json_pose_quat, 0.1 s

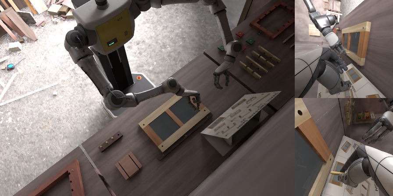R 704 139 105, 75 -17 -64, 25 97 3, 0, tips 17 40 134, 18 60 136, 7 49 67, -11 47 60. L 719 336 174, 66 -24 -71, 34 94 0, 30, tips 15 -27 134, 25 -73 135, 6 -74 135, -11 -74 131. Base. Camera 1029 -380 1388, -40 23 -89, 62 78 -8
{"right": {"position": [0.704, 0.139, 0.105], "rotation": [0.420, 0.121, 0.898, -0.040], "gripper": 0.000, "thumb": [0.017, 0.040, 0.134], "index": [0.018, 0.060, 0.136], "middle": [0.007, 0.049, 0.067], "ring": [-0.011, 0.047, 0.060]}, "left": {"position": [0.719, 0.336, 0.174], "rotation": [0.375, 0.157, 0.911, -0.065], "gripper": 0.030, "thumb": [0.015, -0.027, 0.134], "index": [0.025, -0.073, 0.135], "middle": [0.006, -0.074, 0.135], "ring": [-0.011, -0.074, 0.131]}, "base": [0.000, 0.000, 0.000]}

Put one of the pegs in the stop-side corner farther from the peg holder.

{"right": {"position": [0.723, 0.180, 0.104], "rotation": [0.421, 0.112, 0.900, -0.030], "thumb": [0.017, 0.056, 0.129], "index": [0.020, 0.044, 0.129], "middle": [0.007, 0.049, 0.068], "ring": [-0.011, 0.046, 0.061]}, "left": {"gripper": 0.031, "thumb": [0.014, -0.026, 0.134], "ring": [-0.011, -0.075, 0.131]}}
